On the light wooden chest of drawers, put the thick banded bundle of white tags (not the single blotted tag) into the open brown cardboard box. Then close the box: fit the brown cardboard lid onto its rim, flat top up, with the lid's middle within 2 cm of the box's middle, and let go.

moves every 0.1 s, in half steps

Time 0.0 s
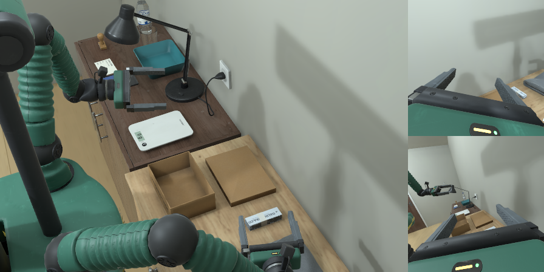C541 R515767472493507600600500507111e466705407 L449752590599511509503543410110e376674551

R498496499 L498498499500500500465
L510508496493502506500
L529524486483504515500
R497498501 L546538478476504521500
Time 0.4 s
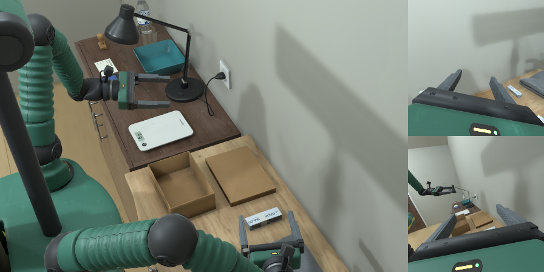C541 R515767471493507600600500507111e466705407 L454755588598518505499536407075e377674550

L554544472475504524500
L557548465473506528500
L558548459475504531500
L558550452478502532500
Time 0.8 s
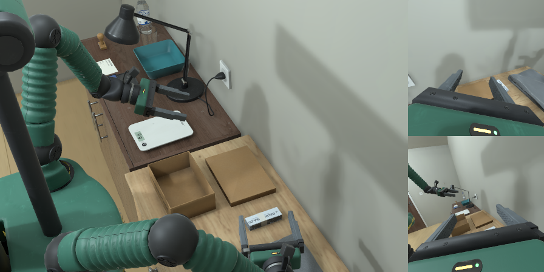C541 R515767472493507600600501507111e466705407 L466766581593537497490517402075e382674548

L558550444480502533500
L558552437482500534500
L556554432483496536500
L551556428486492535500
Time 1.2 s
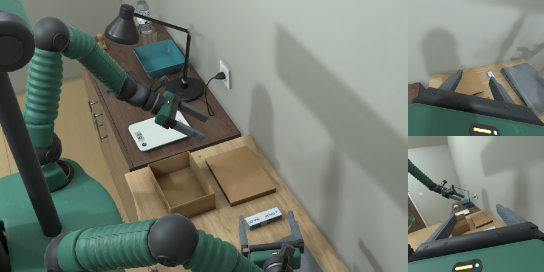C541 R515767472493507600600501507111e466705407 L479778568581558491489501401075e388674545

L545556426490488535500
L539554425492484536500
L533552429495482535500
L533550436498480532500
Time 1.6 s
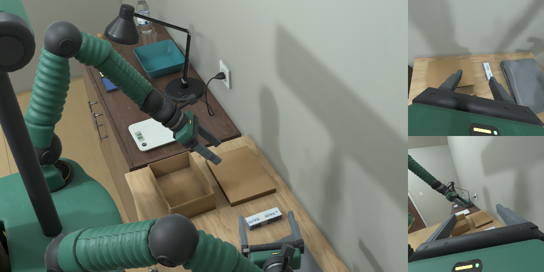C541 R515767471493507600600501507111e466705407 L488790553565576496501493400075e396676542

L532548442501476530500
L534546449501474529500
L534544453502472527500
L536544454500470526500
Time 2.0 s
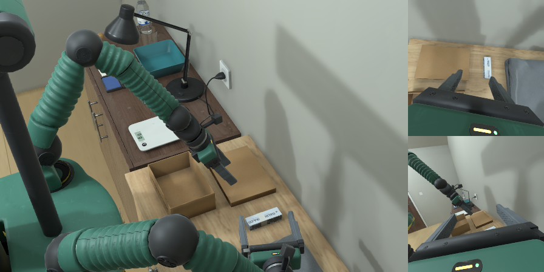C541 R515767471493507600600501507111e466705407 L496800541548588507521496402075e408682541

L537542457501470524500
L542548456501476518500
L549554453502484512500
L550560458
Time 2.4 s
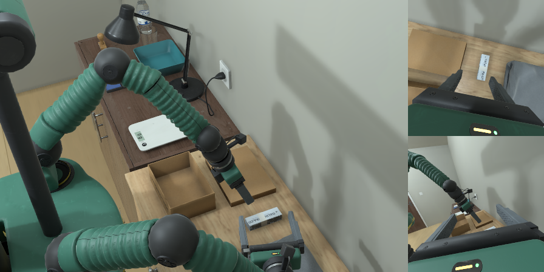C541 R515767471493507600600501507111e466705407 L506812531534593513536500407075e424694537

L548562466500498500500
L540558482
L528548496
L514530503
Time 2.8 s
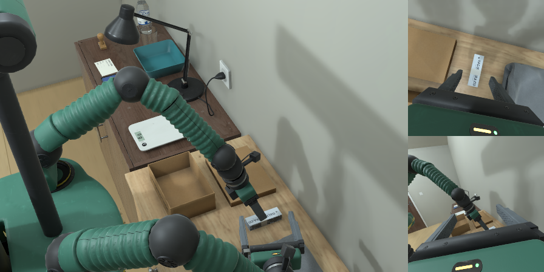C541 R515767471493507600600501507111e466705407 L514824528534593514537500407075e434706534

L505512504
R496496500
hold
hold
hold
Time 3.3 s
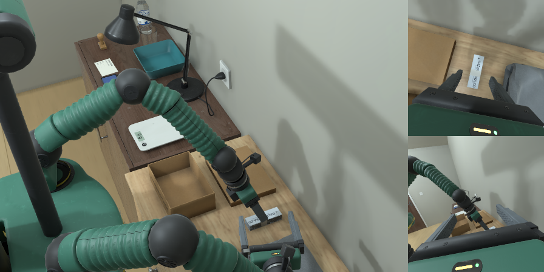C541 R515767471493507600600501507111e466705407 L514825528535593514537500407075e435707534

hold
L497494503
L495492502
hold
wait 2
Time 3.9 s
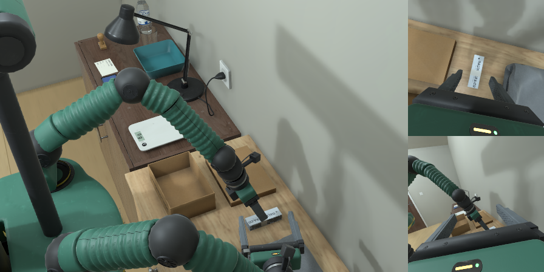C541 R515767471493507600600501507111e466705407 L514824528535593514537500407075e435707534

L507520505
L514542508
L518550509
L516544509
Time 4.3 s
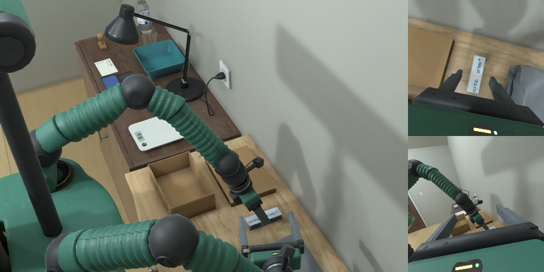C541 R515767471493507600600501507111e466705407 L517831529535593514537500407075e438713534

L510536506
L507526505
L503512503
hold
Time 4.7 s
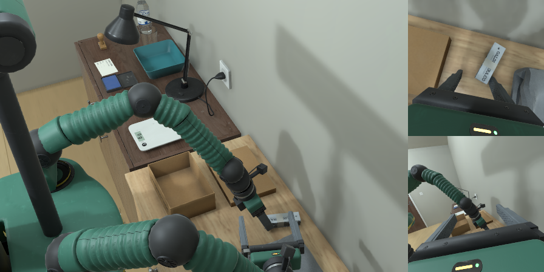C541 R515767471493507600600501507111e466705407 L519838530535593513537500407075e440719534

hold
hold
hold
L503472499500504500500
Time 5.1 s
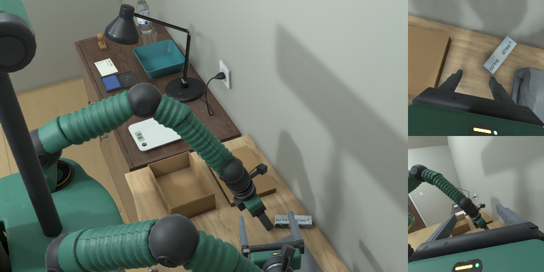C541 R515767471493507600600501507111e466705407 L519838530535593514537500407075e440719534

L510452497500508500500
L524454495500520500500
L539474490501530498500
L550488488501536498500
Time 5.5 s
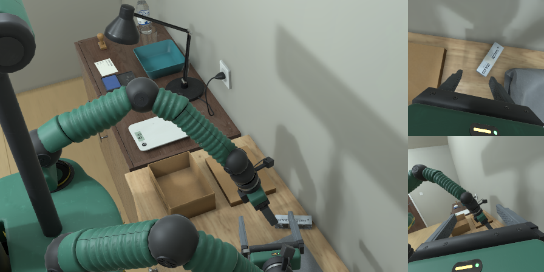C541 R515767471493507600600500507111e466705407 L524830529537593509524500403075e439719539

L555494488501538498500
L556496490499538497500
L554500490499536497500
L545512490499526497500
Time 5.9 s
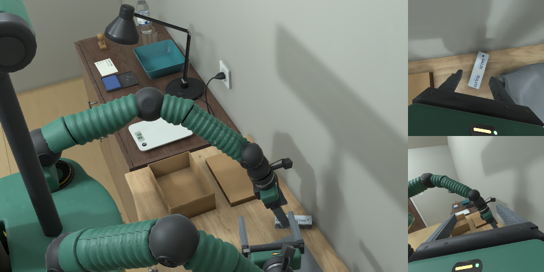C541 R515767471493507600600501507111e466705407 L537830526538592499497500400075e442732544

L535524493499514497500
L521532496
L507530499
L500518500
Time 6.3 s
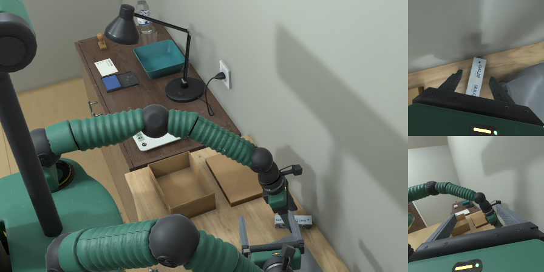C541 R515767471493507600600501507111e466705407 L542836525538592496490500400075e444743541

L496504500501500498500
hold
hold
hold
L497496501500500500460
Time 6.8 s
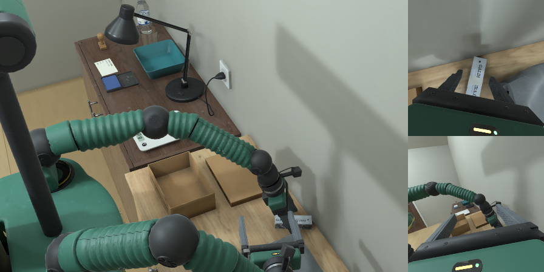C541 R515767471493507600600501507111e466705407 L542837525539592497490500400075e444743541

L497496501500500500460
L496496500500500500460
L496496500500500500460
L497496501500500500460
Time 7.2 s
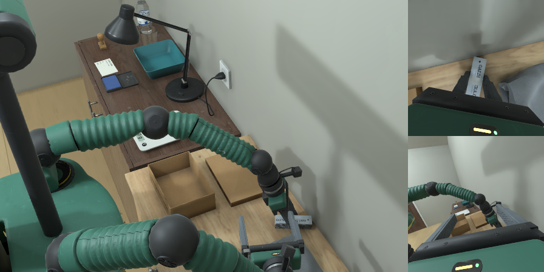C541 R515767471493507600600501507111e466705407 L542837525539592497490500400035e444743541

L497496501500500500465
hold
hold
L496482500
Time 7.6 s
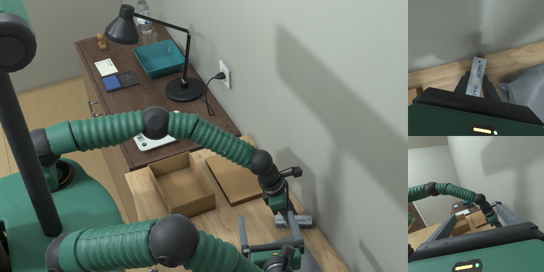C541 R515767471493507600600501507111e466705407 L542837525538592497490500400034e444744540

L496454500
L486424503
L472404504
L452402506500496500500e470398527
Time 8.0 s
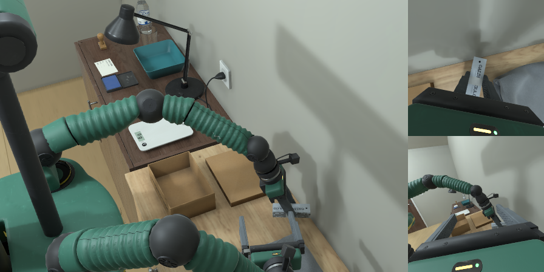C541 R515767471493507600600501507111e466705407 L539822525539592497491501400034e442732544

L427416509500492500500e458388524
L407440512499490502500e450394523
L393464513499490502500e446404515
L387482517499490502500e446414506
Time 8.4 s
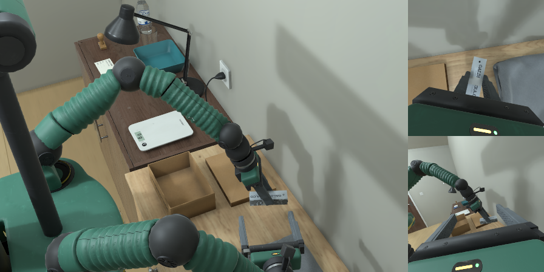C541 R515767471493507600600501507111e466705407 L520811528540592500498501400034e431708548

L386494520499490502500e446424495
L385498527498490504500e448434490
L388498532498490504500e450440486
L391498540499490502500e450446484
